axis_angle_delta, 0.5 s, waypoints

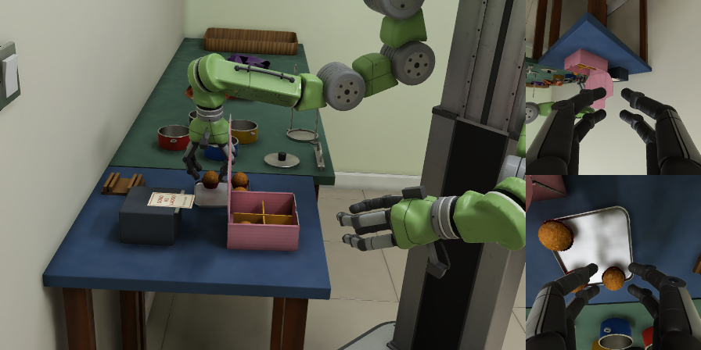R 420 -407 53, -11 -11 -99, 72 -70 0, 42, tips 18 -29 147, 18 29 146, -18 30 147, -18 -29 147. L 533 127 191, 14 -90 -42, 99 16 0, 20, tips 18 18 147, 18 -18 147, -18 -18 147, -18 18 147. Base. Camera 1209 648 652, -61 -67 -42, -75 65 5

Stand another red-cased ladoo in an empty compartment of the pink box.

right position: 0.0 -0.1 -2.1; rotation: -0.50 -0.70 0.50 0.1; gripper: 4.3; thumb: 0.0 0.1 0.0; index: 0.0 0.0 0.0; middle: 0.0 0.1 0.0; ring: 0.0 0.0 0.0
left position: 0.0 0.0 0.0; gripper: 2.0; index: 0.0 0.0 0.0; middle: 0.0 0.0 0.0; ring: 0.0 0.0 0.0
base: 0.0 0.0 0.0
